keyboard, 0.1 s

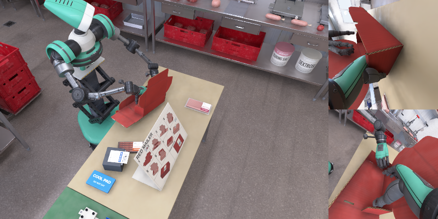R -141 1182 1095, 1 100 2, 65 -2 76, 89, tips 15 -5 124, 21 97 127, 4 99 125, -13 100 121, -28 98 105. L -14 1289 1233, 63 68 -38, 52 1 85, 5, tips 13 -49 124, 21 -70 124, 5 -69 124, -12 -67 121, -28 -69 109. Base. Camera 2119, 1 77 64, 100 -1 0

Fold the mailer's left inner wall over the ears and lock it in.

L> a1 s2 x5 thumb 0 11 4 index 0 -3 0 middle 0 -2 0
